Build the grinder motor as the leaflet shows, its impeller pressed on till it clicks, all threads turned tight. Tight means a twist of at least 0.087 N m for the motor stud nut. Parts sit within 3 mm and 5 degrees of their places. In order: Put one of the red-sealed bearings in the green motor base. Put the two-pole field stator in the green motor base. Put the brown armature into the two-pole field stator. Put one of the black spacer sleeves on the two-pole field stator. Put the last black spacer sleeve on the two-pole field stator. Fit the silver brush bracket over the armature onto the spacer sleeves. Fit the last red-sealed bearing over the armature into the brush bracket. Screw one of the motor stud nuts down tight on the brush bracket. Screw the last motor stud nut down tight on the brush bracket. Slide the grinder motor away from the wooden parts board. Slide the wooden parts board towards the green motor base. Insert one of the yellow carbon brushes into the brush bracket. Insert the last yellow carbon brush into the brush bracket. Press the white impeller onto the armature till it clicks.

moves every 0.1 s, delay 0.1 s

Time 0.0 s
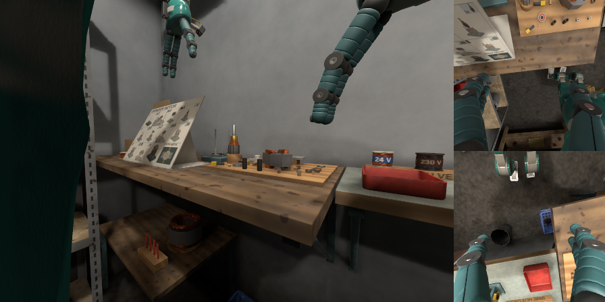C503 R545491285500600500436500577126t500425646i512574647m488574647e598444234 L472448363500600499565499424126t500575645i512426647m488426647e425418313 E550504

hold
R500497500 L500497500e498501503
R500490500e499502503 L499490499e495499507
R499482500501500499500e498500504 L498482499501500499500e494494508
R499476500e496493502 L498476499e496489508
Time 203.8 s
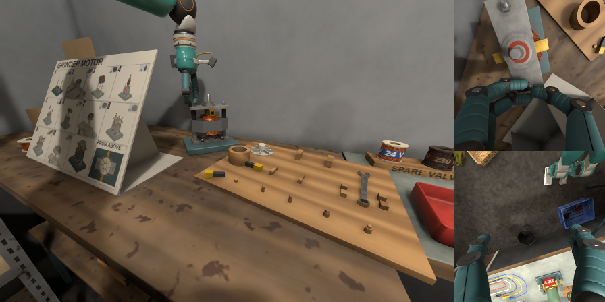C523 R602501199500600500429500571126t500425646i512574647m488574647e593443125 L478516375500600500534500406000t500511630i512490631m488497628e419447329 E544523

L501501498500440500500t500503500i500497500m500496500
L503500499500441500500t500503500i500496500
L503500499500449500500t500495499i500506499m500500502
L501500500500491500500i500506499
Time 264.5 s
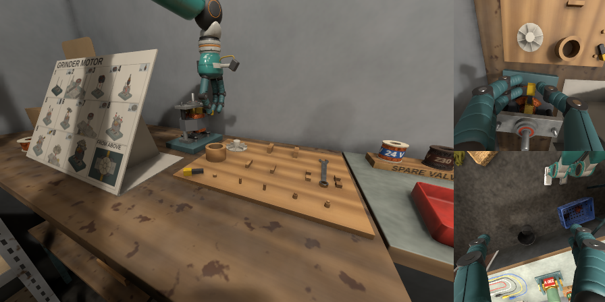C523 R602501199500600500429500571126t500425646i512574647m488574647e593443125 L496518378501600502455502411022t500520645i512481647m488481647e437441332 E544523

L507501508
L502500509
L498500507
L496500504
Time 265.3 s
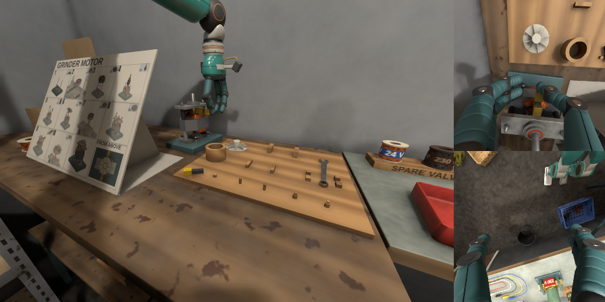C523 R602501199500600500429500571126t500425646i512574647m488574647e593443125 L495519382501600502455502411022t500520645i512481647m488481647e439443333 E544523

L494500504
L495500503
L497500502
L497501502
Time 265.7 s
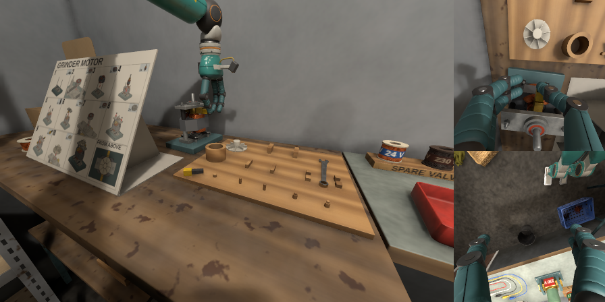C523 R602501199500600500429500571126t500425646i512574647m488574647e593443125 L493519383501600502456502410022t500520645i512481647m488481647e438443333 E544523

hold
L497501501500500500500
hold
hold
L501501499
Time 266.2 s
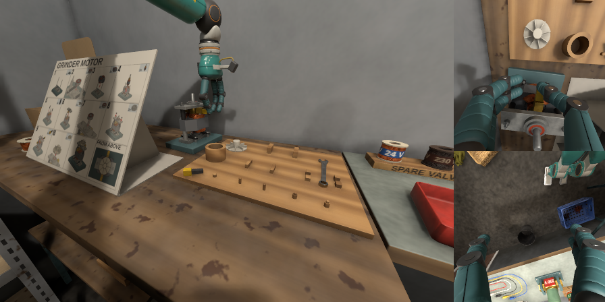C523 R602501199500600500429500571126t500425646i512574647m488574647e593443125 L493519383502600502456502410022t500520645i512481647m488481647e438443333 E544523

L504501497
L504500498500500500500
hold
hold
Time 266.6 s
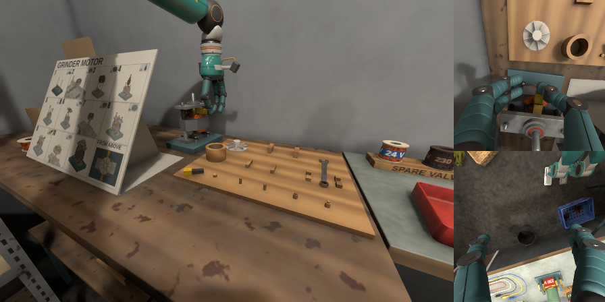C523 R602501199500600500429500571126t500425646i512574647m488574647e593443125 L495519382501600502456502410022t500520645i512481647m488481647e439443333 E544523

L500500499
hold
L500499499500498500500t500501500i500499500m500499500
L501491495500490500500
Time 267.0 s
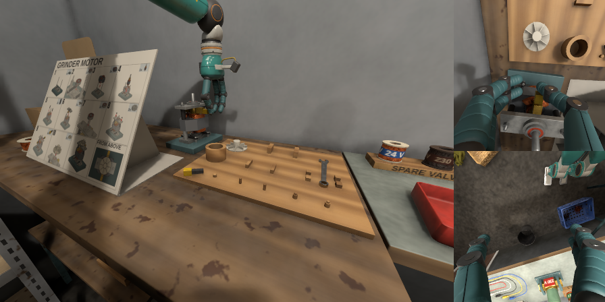C523 R602501199500600500429500571126t500425646i512574647m488574647e593443125 L495519382501600502456502410022t500520645i512481647m488481647e439443333 E544523

L502483488500480500500
L503485482501470500500e493485493
L503491478501462500500
L503495477501459500500
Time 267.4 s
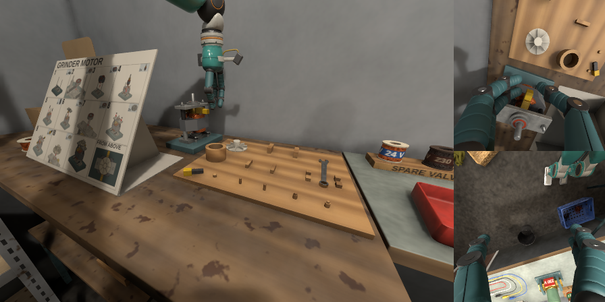C523 R602501199500600500429500571126t500425646i512574647m488574647e593443125 L496513376501600504490504401024t500521645i512480647m488480647e435438331 E544523

L503499477501459500500
L504499477501459500500
L504499477500459501500e502491497
L502500477500459501500e502489496
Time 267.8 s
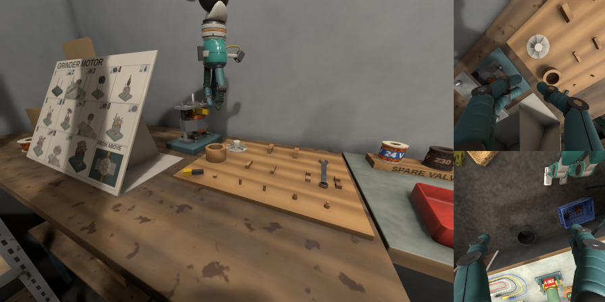C523 R602502199500600500429500571126t500425646i512574647m488574647e593443125 L497512366498600505550506414024t500521645i512480647m488480647e434435329 E544523

L501500477501459501500
L500499477501458501500
L499500477500459501500e497500500
L497501478500459501500e495502500
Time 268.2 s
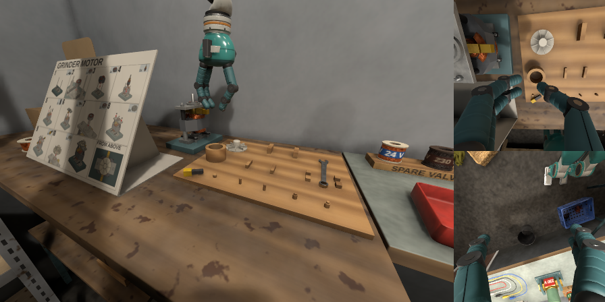C523 R602501199500600500429500571126t500425646i512574647m488574647e593443125 L497512354493600503594508466024t500521645i512480647m488480647e433432328 E544523

L496501479500458501500e495500499
L494500478499458501500e495497498
L493500478499459501500
L492500479499459501500e489503498
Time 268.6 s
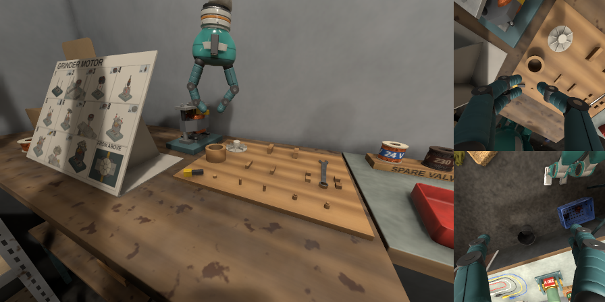C523 R602502199500600500429500571126t500425646i512574647m488574647e593444125 L495513346491600499597509521024t500521645i512480647m488480647e430433327 E544523

L491501480499459501500e486505498
L490501480499459501500
L489500480499460501500
L488504480498459501500
